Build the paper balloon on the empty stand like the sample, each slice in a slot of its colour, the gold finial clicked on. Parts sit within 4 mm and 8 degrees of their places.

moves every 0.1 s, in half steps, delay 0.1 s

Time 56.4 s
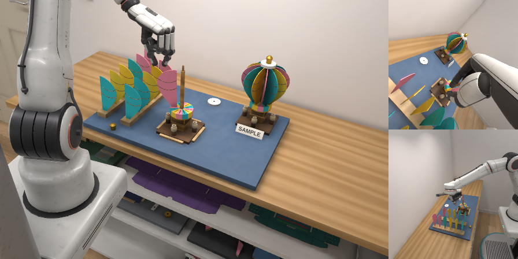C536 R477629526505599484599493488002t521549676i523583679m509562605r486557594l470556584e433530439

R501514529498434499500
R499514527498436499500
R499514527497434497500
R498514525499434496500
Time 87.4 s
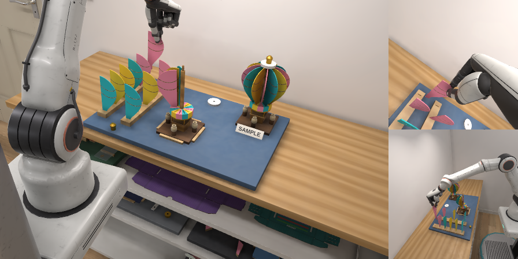C536 R474626574500600504537496593000t521556676i524574679m509564589r486561579l469560572e441534443

R525436467496466507500
R520448458494462508500
R517460452494454508500
R519474446496450507500
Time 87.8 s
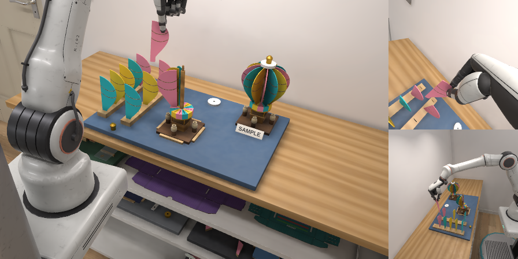C536 R478613567495600499510501600000t522556676i524574679m509564589r486561579l469560572e445532439

R525488442495448505500
R533502442497444503500
R542512440498442500500
R550518436500440500500
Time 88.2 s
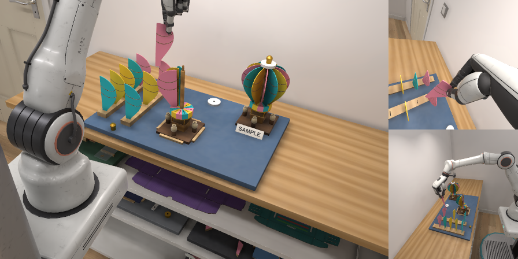C536 R484611555495600496469502595000t522556676i524574679m509564589r486561579l469560572e452532437

R552518435502440500500t502511497
R553520431504438501500
R552522427505438503500
R546522420503438503500
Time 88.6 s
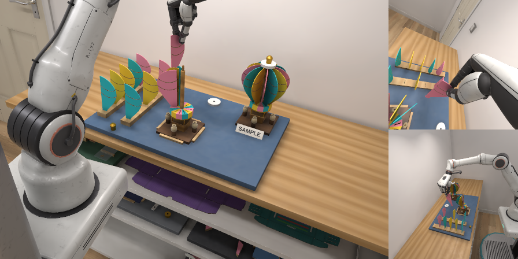C536 R495615541497600500430498571000t522556677i524574679m509564589r486561579l469560572e461537439

R535522417501442506500
R523520420500452508500
R511520429498462507500
R502520444495476505500
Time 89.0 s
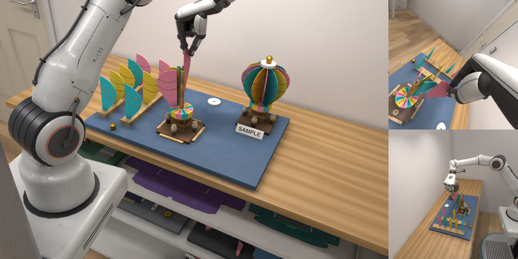C536 R502619525493600504408492538000t522556677i524574679m509564589r486561579l469560572e469541439

R498520459495488503500
R495516472
R495512481
hold
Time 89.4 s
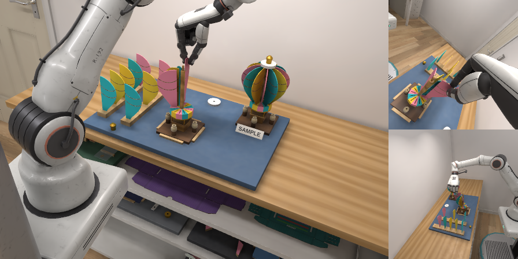C536 R501622517491600502405491531000t522556677i524574679m509564589r486561579l469560572e470541438

R499502494496500501500
hold
hold
hold
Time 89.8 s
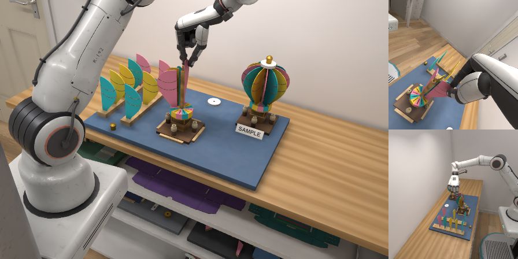C536 R501623517491600500405491531000t522556677i524574679m509564589r486561579l469560572e470541438

hold
hold
R498498499
hold
R498498499
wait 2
R498502500
R497506503
hold
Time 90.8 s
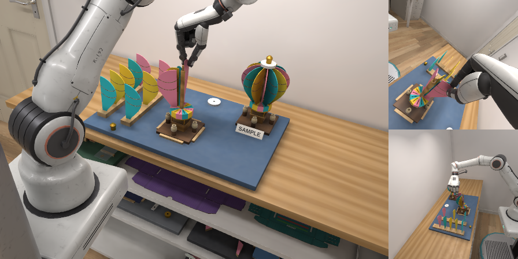C536 R501623517491600500405491531000t522556677i524574679m509564589r486561579l469560572e470541438

R500502498
R500504498
R500508498
R498512499
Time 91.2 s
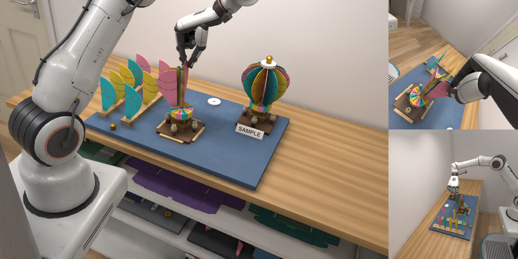C536 R501625517491600500405491531000t522556677i524574679m509564589r486561579l469560572e470542439

R499516496
R499516496
R499514496
hold
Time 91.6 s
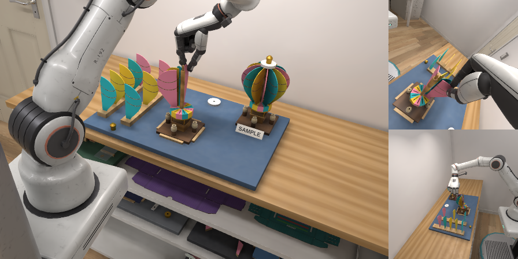C536 R501628517491600500405491531000t522556677i524574679m509564589r486561579l469560572e471542439

hold
Rt503511496i501490497
hold
Rt502508497i501493497
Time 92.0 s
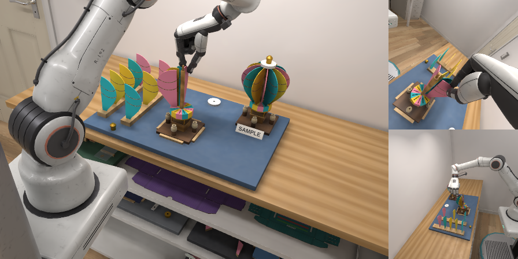C536 R501629517491600500405491531000t522557677i523575679m509564589r486561579l469560572e471542439

R500500498t501503499i501498499
Rt500501500i500502500
Rt500501500i500504501
Rt500501500i499505501
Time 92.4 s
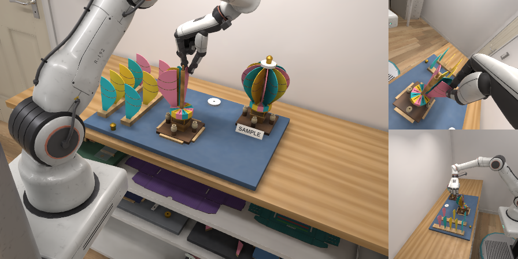C536 R501630517491600500405491531000t522553677i524572678m509564589r486561579l469560572e471542439

Rt500500499i499506500
Rt500497499i498512500m500499503r500499502l500499502
R498492500t500494499i498517500m500499508r500500505l500500504
R498482500t500496500i499508500m500499506r500497508l500498505
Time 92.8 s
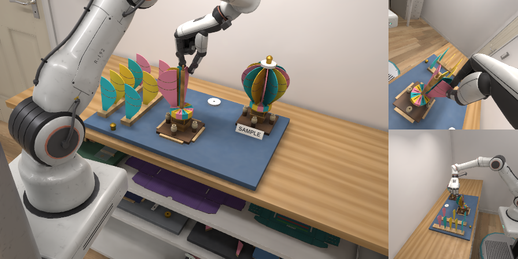C536 R501630517491600500405491531000t522552677i523577678m509563589r486561580l469560573e471542439

R495470503501506498500t500499500i500501500m500496507r500499504l501497508
R488462509499514496500m499499508r500496506
R471460518498528492500r500498507l501500503
R456468523495544489500m500502505l501500502
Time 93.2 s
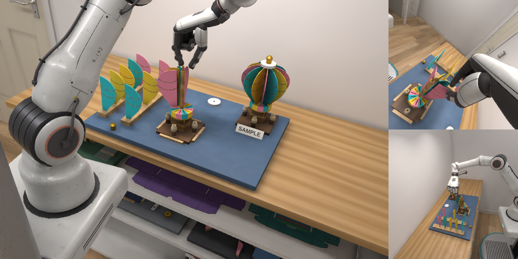C536 R500624518492600500407493535003t522549677i523585678m509560599r486558587l469556581e469540437

R442480523495556487500m500501503r500500503l501500502
R436494523495560487500
R433502519495564487500l500499501
R434508515497564488500l500499501
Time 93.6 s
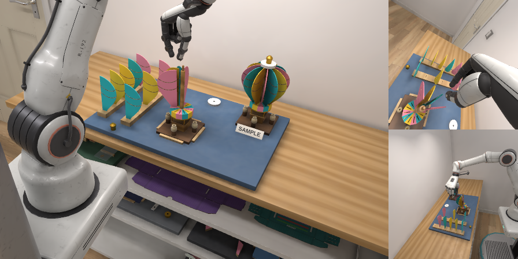C536 R489620524500600495427504568003t522549677i523584678m509562605r486557593l470556584e455529429

R435510512499560490500
R440510509500556492500
R442512507500552494500
R447514503502548493500
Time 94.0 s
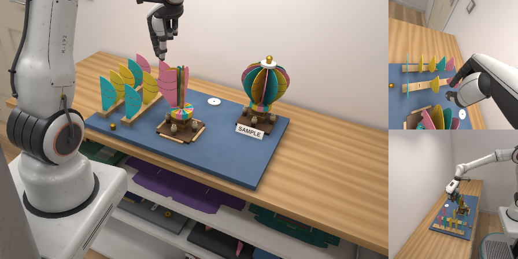C536 R476623527504599489466512593003t522549677i523584678m509562605r486557593l470555584e442523418

R451514502505544495500
R451514502505540497500
R455516501505538497500
R459516500506534499500
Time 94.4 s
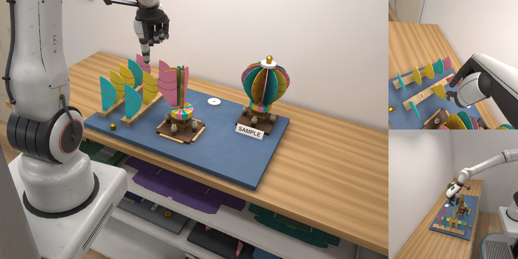C536 R465626528504599489500511599003t522549677i523584678m509562605r486557593l470555584e435520411

R458516498508530500500
R460518498510528499500
R460518496510528499500
R462518495509526502500
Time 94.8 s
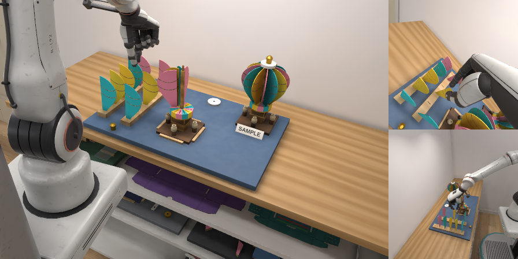C536 R456631528503600494524506597003t522549677i523584678m509562605r486557593l470555584e432519408

R462518497511524501500
R464520497511524501500
R466520494511522503500
R470522495511518503500
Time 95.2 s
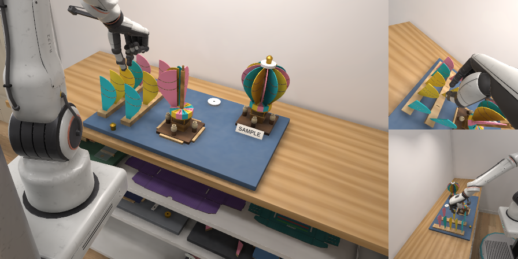C536 R447635528502600501542499591003t522549677i523584678m509562605r486557593l470555584e430519406

R476524496509514502500
R485522498506508500500
R496516499504504501500
R500508498
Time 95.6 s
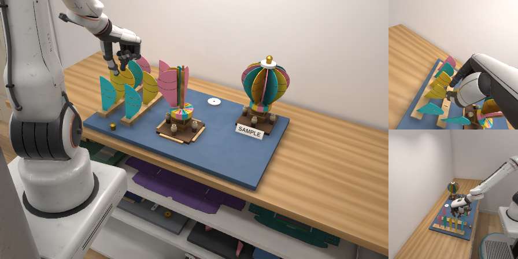C536 R442640528501600507551493586003t522549677i523584678m509562605r486557593l470555584e429519407

hold
hold
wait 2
R503498497
hold
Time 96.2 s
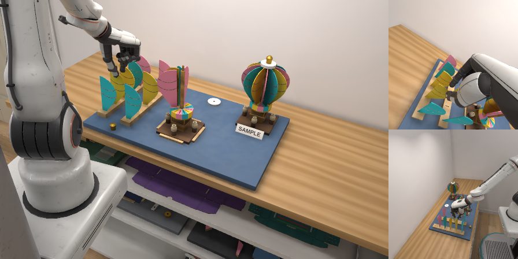C536 R442641528501600508552493585003t522549677i523584678m509562605r486557593l470555584e429519408

hold
hold
R502516500t500505500i500495500
R502532500
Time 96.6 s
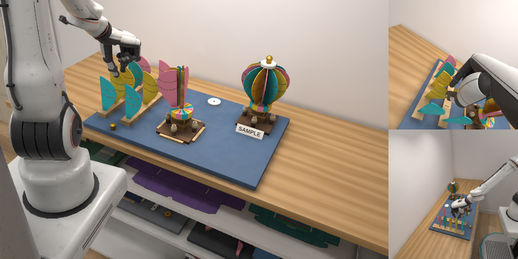C536 R442641528501600508552493585003t522549677i523584678m509562605r486557593l470555584e429519408

R501536498i500495500
R501524498500500500500t500504500i501495500
R501510498t500504500i501495500
R501502498t500504500i501495500
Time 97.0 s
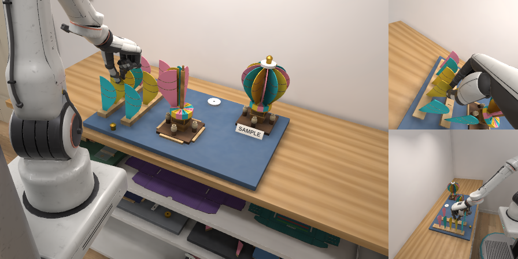C536 R442648528501600507552493585000t522555677i523578679m509562605r486557593l470555584e429520412

Rt499500500i500498500
Rt500503499i501495498m500500499l501500499
Rt501507497i501492496m500500496r500501497l501501497
R500498498t501511496i501490496m500500495r500500496l501501496
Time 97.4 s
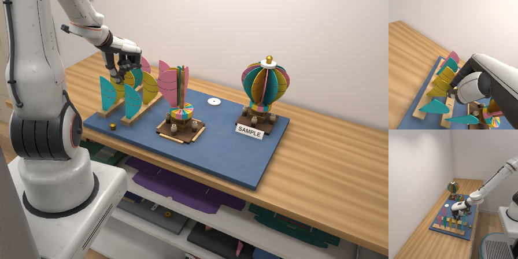C536 R442648528501600508552493585000t521556677i524575678m509562605r486557593l470556584e429520412

R500490498t501510497i501491497m500500495r500500496
R501478498t501509497m500500496r500500496l501501496
R501462498m500500496r500500496
R501458498m500500496r500501496l500501497
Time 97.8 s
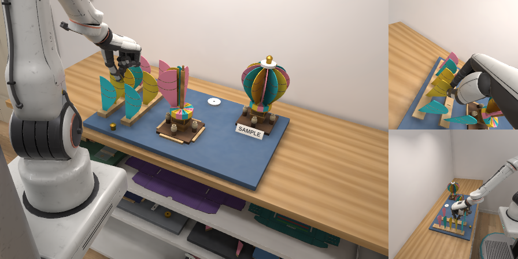C536 R442645528501600508552493585000t522557676i523575678m509562598r486557588l470557579e429520411

R500470500m500500496r500501496l500500497
Rm500500496r499501496l500501497
Rm500500496r499501496l500501497
R501500498m500501496l500501497
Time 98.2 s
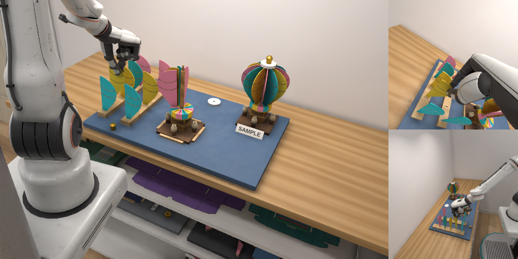C536 R442640528501600508552493585000t522557676i523575678m509562593r486558583l470558575e429519407

R503498497r500502498l500501498
R510494498498498500500
R518490499496496499500
R535484499493492498500m500501499r499502499
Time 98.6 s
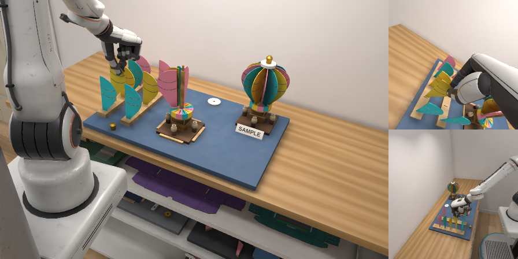C536 R443640528501600507551494586000t522557676i523575678m509563590r486559580l469559573e429519407

R547478498491488496500
R556472500489484497500
R560472499486482495500
R559474497488482495500
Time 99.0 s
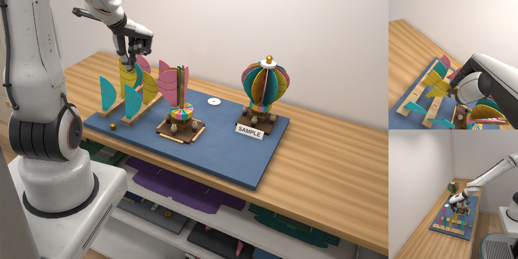C536 R454635528503600499542500591000t522557676i523575678m509564589r485561580l469560573e431519407

R561472497491480496500
R565470496491476496500
R565470498491474496500
R570470501491472496500
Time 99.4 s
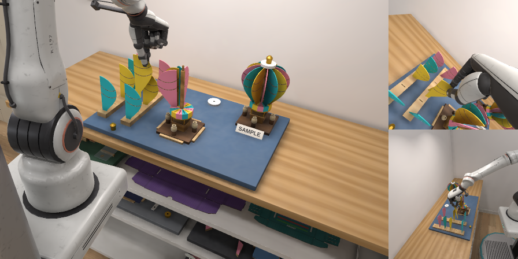C536 R467629527506599492527506596000t522557676i523575678m509564589r485561580l469560573e433520408

R573472504493472498500
R579472509497468497500
R582476512499464496500
R586478515501462498500
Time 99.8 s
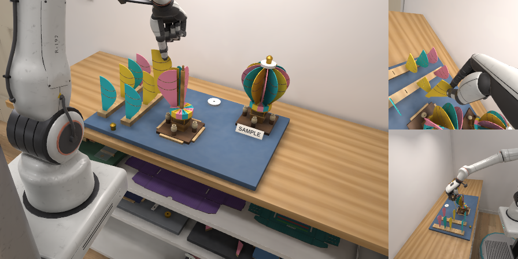C536 R484623529510599490504510599000t522557676i523575678m509564589r485561580l469560573e438521413

R591480516504460499500
R592484512508458500500
R587488503509458502500
R573492488509460504500
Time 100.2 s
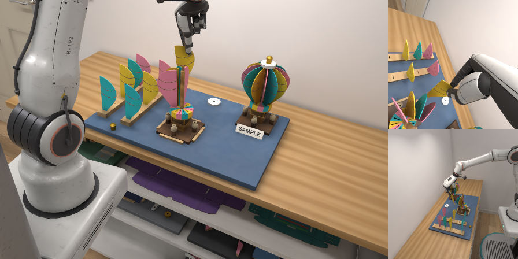C536 R503619533512599497474506596000t522557676i523575678m509564589r485561580l469560573e448525422

R555496472508462506500
R535502452503460514500
R516504440501462518500
R499508438498466517500
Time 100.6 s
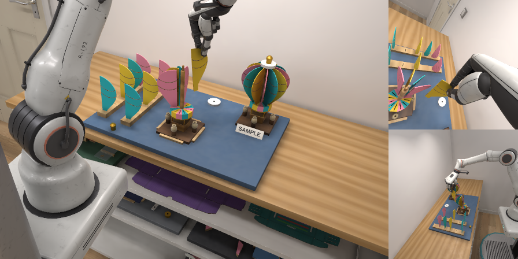C536 R513619526504600505446498584000t522557676i523575678m509564589r485561580l469560573e460530427

R487512441498472515500
R480516454497482511500
R480518468496492507500
R482514480
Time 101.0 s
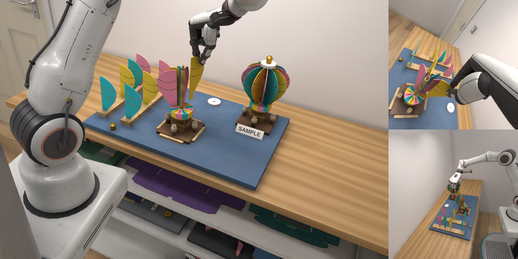C536 R511621516493600506433491573000t522557676i523575678m509564589r485561580l469560573e465532426

R488510486496500501500
R494504491
hold
hold
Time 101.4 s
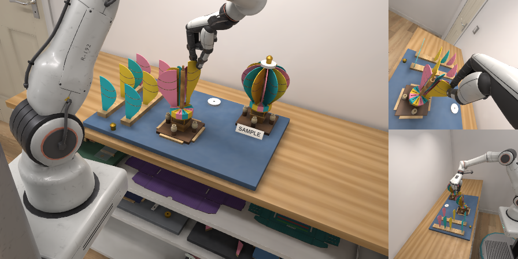C536 R509623513493600504432492573000t522557676i523575678m509564589r485561580l469560573e465532425

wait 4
R496498499
hold
hold
R497498497
